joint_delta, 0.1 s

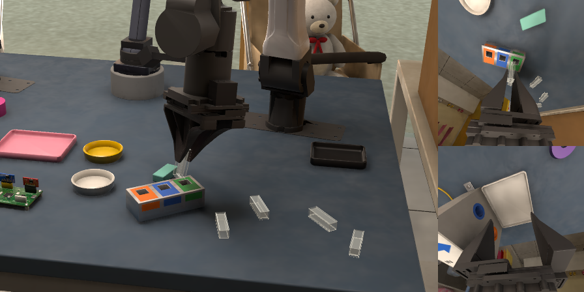R joints 2 23 77 79 92 -1, 395 -295 120, 2 -3 -100, -5 100 -3, 75. L joints 7 8 106 56 91 54, 379 229 75, 18 -1 -98, -72 68 -14, 12. Camera 1201 522 485, -87 -26 -42, -30 95 3

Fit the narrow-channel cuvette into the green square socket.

L480489524485473487497
